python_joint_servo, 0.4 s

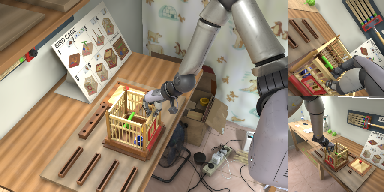R joints 145 35 -6 132 19 34 -43, 427 -253 171, 3 -2 -100, 98 -19 3, 6, tips 13 28 104, 18 47 106, 7 47 105, -8 28 55. Torso joints 824. Base. Camera 278 583 1019, 15 -73 -67, -98 -21 0
arm.servo_j([2.537, 0.608, -0.105, 2.311, 0.323, 0.598, -0.752])
arm.gripper.move(0.006)
arm.move_thumb(0.013, 0.028, 0.104)
arm.move_index(0.018, 0.047, 0.106)
arm.move_middle(0.007, 0.047, 0.105)
arm.move_ring(-0.008, 0.028, 0.055)
torso.move(0.824)
base.move(0.000, 0.000, 0.000)

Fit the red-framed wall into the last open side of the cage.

arm.servo_j([2.535, 0.609, -0.104, 2.311, 0.323, 0.600, -0.752])
arm.gripper.move(0.024)
arm.move_thumb(0.013, 0.022, 0.105)
arm.move_index(0.019, 0.057, 0.106)
arm.move_middle(0.006, 0.057, 0.105)
arm.move_ring(-0.008, 0.032, 0.056)
